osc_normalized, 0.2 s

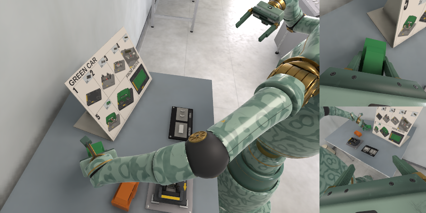R 330 -41 334, 12 81 -57, 99 -14 1, 110. L 394 671 46, 64 -18 -75, -27 -96 -1, 57. Base. Camera 2 781 746, 46 -48 -75, -67 -74 6

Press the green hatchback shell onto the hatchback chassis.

[0.000, 0.000, 0.000, 0.000, 0.000, 0.000, -1.00, -0.037, -0.019, 0.068, -0.007, 0.009, 0.211, 0.12, 0.000, 0.000, 0.000]
